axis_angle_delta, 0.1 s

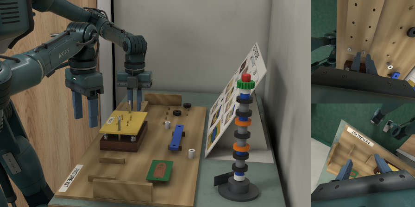R 349 -154 162, 1 0 -100, -71 71 0, 66. L 403 233 66, 0 0 -100, 100 -1 0, 16. Base. Camera 669 -1205 557, -13 94 -31, 99 14 1

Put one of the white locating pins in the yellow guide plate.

right position: -0.1 -0.3 -0.5; rotation: -0.19 0.72 -0.67 0.7
left position: 0.0 0.0 0.0
base: 0.0 0.0 0.0
